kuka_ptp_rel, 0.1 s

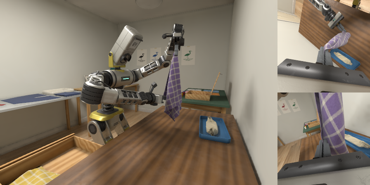R joints 83 54 -103 127 -57 -7 -47, 399 12 1015, 33 94 -12, 94 -33 0, 2. L joints 115 18 -59 63 110 -104 74, 461 32 1290, 11 -52 -85, -18 83 -53, 2. Torso joints 379. Base. Camera 666 -860 1203, -46 87 -17, 89 46 0

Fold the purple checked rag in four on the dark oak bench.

R: PTP_REL {A1 4.59, A2 0.47, A3 -3.77, A4 0.98, A5 2.19, A6 0.39, A7 -0.72}
R: GRIP(0.0)
L: PTP_REL {A1 0.47, A2 1.25, A3 -1.09, A4 2.03, A5 0.67, A6 0.71, A7 2.72}
L: GRIP(0.0)
